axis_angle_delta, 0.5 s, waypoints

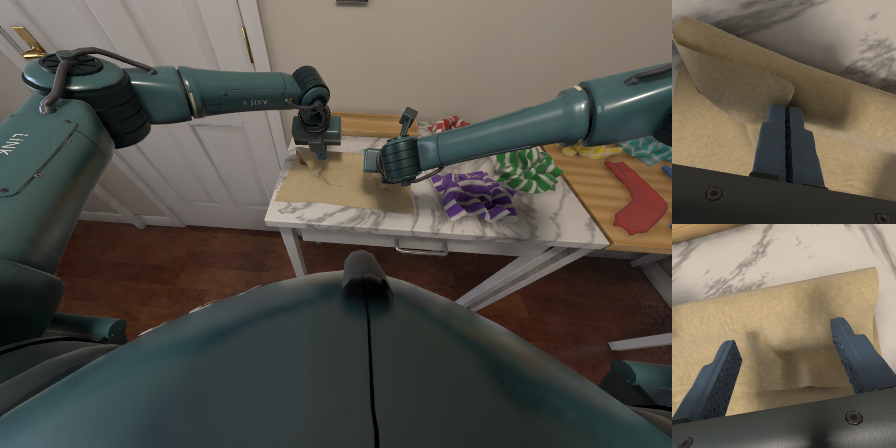R 566 -70 917, 76 0 -65, 1 -100 1, 70. L 612 97 897, 34 -2 -94, 3 -100 3, 2. Base. Head 6 54. Camera 102 7 1289, 58 6 -81, 10 -100 0

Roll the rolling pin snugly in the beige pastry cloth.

right position: 0.0 0.0 0.0
left position: -1.0 0.8 1.9; rotation: -0.37 0.01 0.93 12.7; gripper: 0.3
base: 0.0 0.0 0.0
head: 0.0 -0.1
